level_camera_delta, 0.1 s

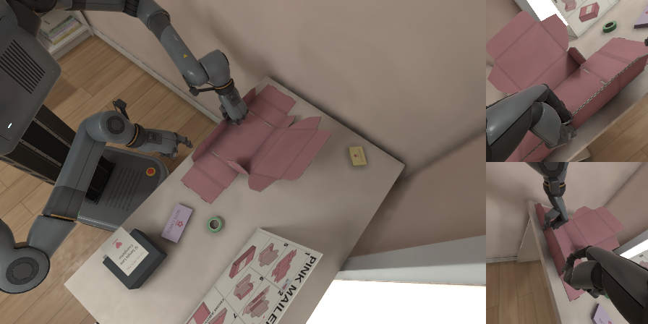R -219 782 362, -2 100 3, 100 2 5, 0, tips 35 77 94, 30 110 121, 6 40 65, -13 37 60. L -34 842 499, -12 99 9, -71 -15 68, 0, tips 17 -29 123, 23 -43 122, 6 -42 121, -13 -48 121. Base. Camera 878, 1 92 38, 100 -1 0

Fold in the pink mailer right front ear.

R491501504499500501500t500500501i500500499m500500500r500500500 L500504499500500500501t504472490i499515492m500505497r500500500 B500500500
